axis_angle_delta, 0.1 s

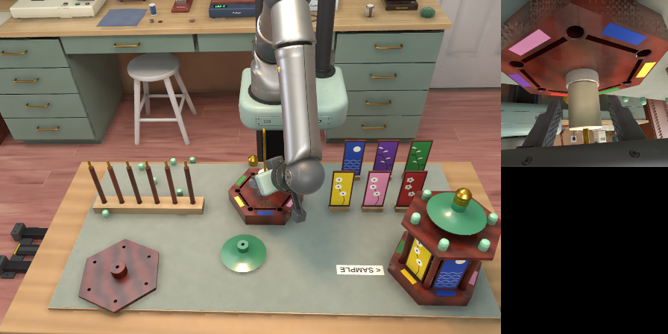R 428 -22 85, -64 -37 -67, 50 -87 0, 54. Camera 1188 8 820, -74 -6 -67, -5 100 -4

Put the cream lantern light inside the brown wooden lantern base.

position: 0.1 0.0 0.0; rotation: 0.99 -0.10 0.05 0.1
